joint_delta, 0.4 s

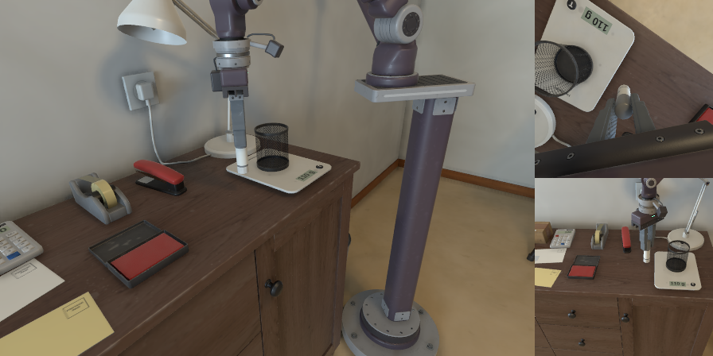R joints -19 44 21 97 -21 43 50, 509 195 130, 1 0 -100, 0 100 0, 23. Camera 492 833 353, -5 -89 -45, -100 8 -5

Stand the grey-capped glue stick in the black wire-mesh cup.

R556376537546550577450495
